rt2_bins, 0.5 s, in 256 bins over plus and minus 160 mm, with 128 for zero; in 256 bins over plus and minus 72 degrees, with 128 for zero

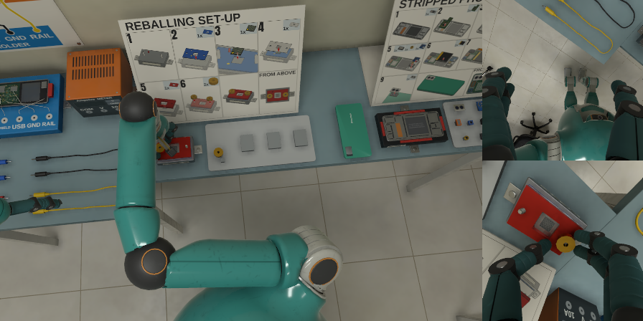R 537 -109 53, 1 1 -100, -19 98 0, 29, tips 0 -24 145, 12 23 146, -12 22 146. L 469 194 274, 0 0 -100, 0 -100 0, 126, tips 0 75 145, 12 -74 147, -12 -74 147. Base. Camera 162 -96 987, 23 -16 -96, -58 -81 0

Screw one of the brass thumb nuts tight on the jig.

0 129 129 128 127 128 232 195 128 128 128 128 128 128 128 128 128 128 128 128 128 128 128 0 128 128 128 128 128 128 128 128 128 128 128 128
